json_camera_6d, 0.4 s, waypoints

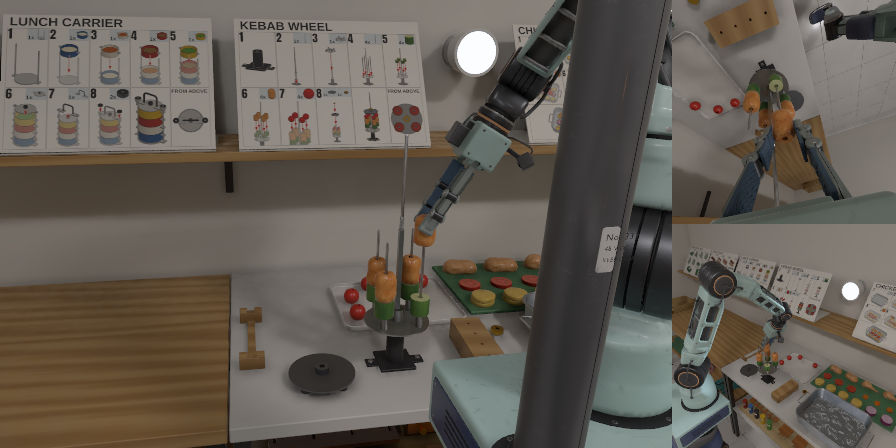R 160 -10 952, -51 82 27, 3 32 -95, 35. Base. Camera 603, 1 -95 -32
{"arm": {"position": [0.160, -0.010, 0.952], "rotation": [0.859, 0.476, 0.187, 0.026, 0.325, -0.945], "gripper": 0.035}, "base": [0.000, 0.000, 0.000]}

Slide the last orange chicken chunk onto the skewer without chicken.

{"arm": {"position": [0.160, 0.031, 0.967], "rotation": [0.860, 0.475, 0.187, 0.026, 0.326, -0.945], "gripper": 0.032}, "base": [0.000, 0.000, 0.000]}
